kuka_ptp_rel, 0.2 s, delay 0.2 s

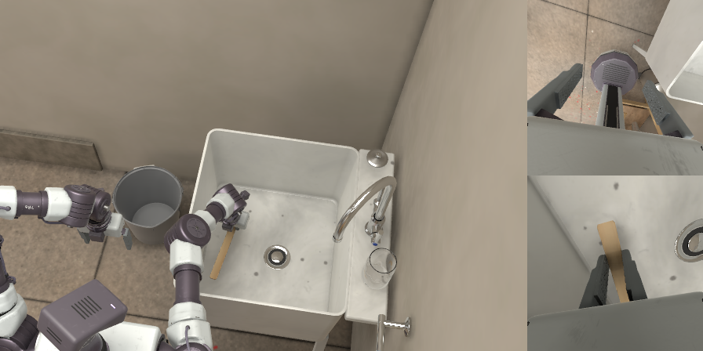R joints 84 -18 124 54 48 9 56, 659 -199 68, 18 -2 -98, -17 -99 -1, 23. L joints 148 17 -127 124 -46 38 -166, 395 95 416, 0 0 -100, 0 -100 0, 104. Torso joints 573. Camera -262 -376 2008, 50 5 -86, 14 -99 3

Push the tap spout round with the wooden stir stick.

R: PTP_REL {A1 2.90, A2 0.58, A3 -1.02, A4 1.20, A5 2.78, A6 0.60, A7 -1.34}
R: GRIP(0.0)
